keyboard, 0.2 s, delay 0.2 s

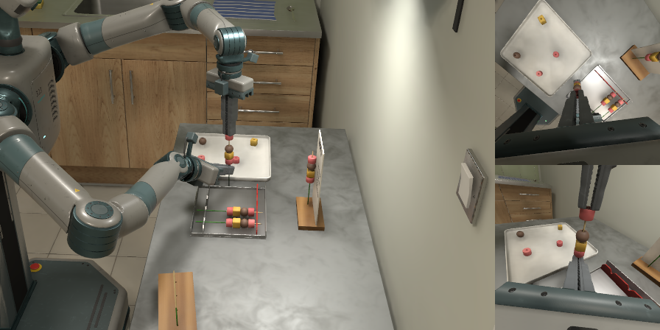R -26 945 1545, 56 43 71, 78 0 -62, 2. L -26 816 1546, 1 100 -1, 79 -1 -62, 7. Base. Camera 1005, 2 51 86, 100 -3 0

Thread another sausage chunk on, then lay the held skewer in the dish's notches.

R> x2 L> f5 w1 z2
